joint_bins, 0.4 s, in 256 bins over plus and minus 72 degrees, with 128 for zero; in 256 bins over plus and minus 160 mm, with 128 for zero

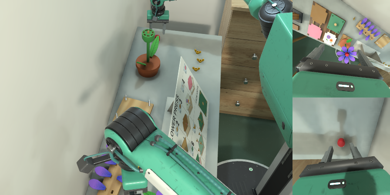R joints 63 87 -101 67 -75 55 74, 380 -790 56, 0 0 -100, 99 -15 0, 56. L joints 114 44 -98 94 108 -97 50, 600 241 463, 0 0 -100, 0 -100 0, 110. Torso joints 720. Base. Camera 614 553 1143, -8 -63 -77, -99 13 0

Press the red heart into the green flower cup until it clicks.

122 123 126 124 130 120 128 130 128 128 128 128 128 128 128 255 128 128 128 128
